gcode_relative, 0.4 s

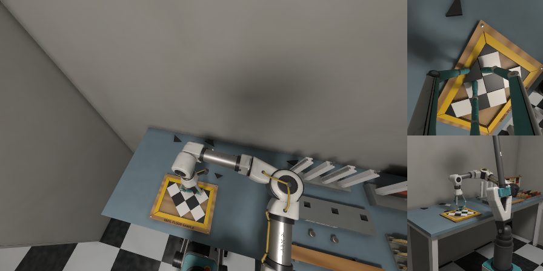R 462 108 32, -5 -11 -99, -100 -1 5, 32, tips 0 -23 200, 20 11 199, -20 11 200. Base. Camera 280 14 861, 54 13 -83, 23 -97 0

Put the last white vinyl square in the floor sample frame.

G91 G1 X-0.6 Y-0.9 Z0.2 A0.0 B0.0 C0.0 S36.6
M100 (thumb) 0.0 -1.7 0.2
M100 (index) 1.5 0.2 0.2
M100 (middle) -1.5 1.5 0.2
